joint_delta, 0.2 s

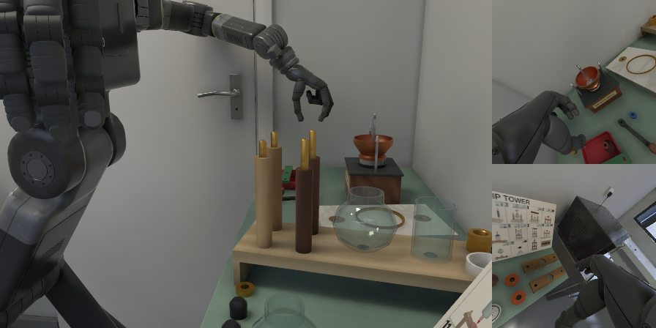R joints 116 103 -97 132 -120 104 -100, 287 -500 349, 0 0 -100, 50 -87 0, 96, tips 15 -12 123, 21 106 124, 4 106 125, -13 107 122, -28 104 102. L joints 89 80 -105 117 52 -48 52, 439 359 202, 3 -1 -100, -100 1 -3, 37, tips 15 -19 125, 24 -71 126, 6 -71 126, -10 -40 66, -22 -39 59. Torso joints 374. Base. Camera 440 -759 377, -15 95 -26, 99 15 -3

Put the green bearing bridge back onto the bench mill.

L455569478532446557501495t500495499i499504499m500505499r500500498l501500499 B500500500
